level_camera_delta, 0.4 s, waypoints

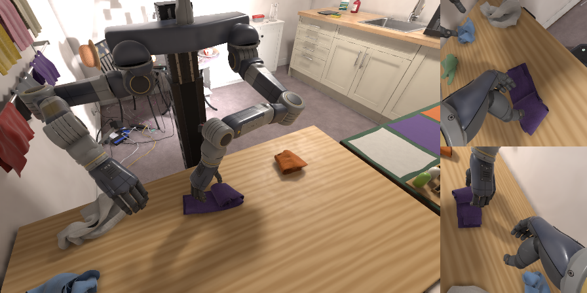R -258 492 335, 0 100 0, 86 0 -50, 50, tips 15 14 124, 21 79 125, 4 80 125, -13 80 122, -28 82 109. L -50 581 436, 33 93 15, 85 -36 39, 58, tips 15 -10 125, 21 -84 126, 4 -83 126, -13 -84 122, -28 -86 110. Base. Camera 1449, -2 67 74, 100 3 0

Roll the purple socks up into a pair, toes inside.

R500500500500500500501t500500500i500500500m500500500r500500500l500500500 L529499508483489531506t500504500i500497500m500497500r500495500l500497499 B500500500
